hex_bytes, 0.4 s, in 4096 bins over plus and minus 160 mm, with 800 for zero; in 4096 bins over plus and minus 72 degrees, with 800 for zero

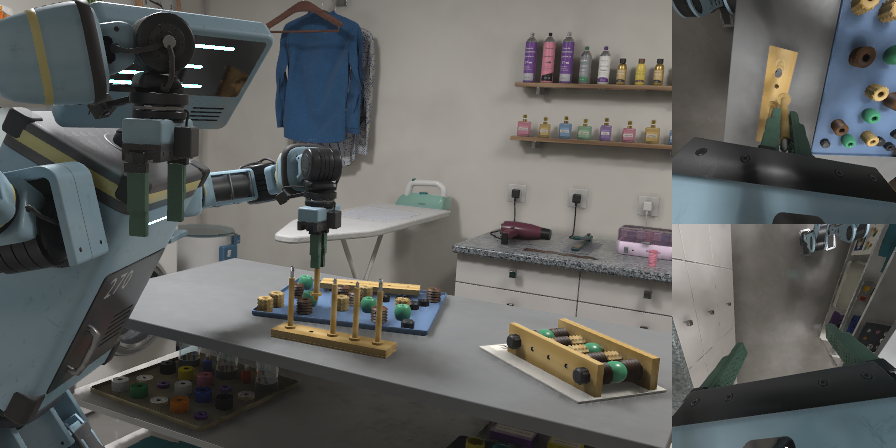R -211 145 911, 0 100 0, 14 0 99, 110. L -25 330 1579, 0 100 0, 43 0 90, 11. Base. Camera 1338, 1 15 99, 100 -4 0

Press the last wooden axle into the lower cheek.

80080080080080080000080D7468B1800800800FFF800800800
